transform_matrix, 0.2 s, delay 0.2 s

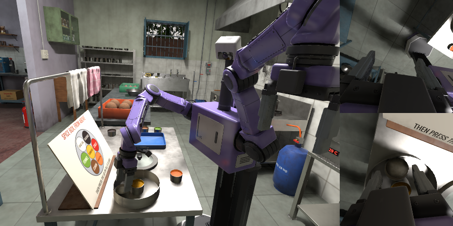R 546 11 72, 15 2 -99, 18 -98 0, 69. L 340 479 453, 0 0 -100, 0 -100 0, 94. Base. Camera 684 663 573, -43 -86 -28, -90 44 6
right matrix: 0.973 0.175 0.151 0.546 0.174 -0.985 0.022 0.011 0.152 0.005 -0.988 0.072; gripper: 0.069
left matrix: 1.000 0.000 0.000 0.340 0.000 -1.000 0.000 0.479 0.000 0.000 -1.000 0.453; gripper: 0.094
base: 0.000 0.000 0.000

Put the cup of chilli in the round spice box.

right matrix: 0.974 0.170 0.146 0.541 0.169 -0.985 0.023 0.003 0.148 0.002 -0.989 0.080
left matrix: 1.000 0.000 0.000 0.340 0.000 -1.000 0.001 0.479 0.000 -0.001 -1.000 0.453
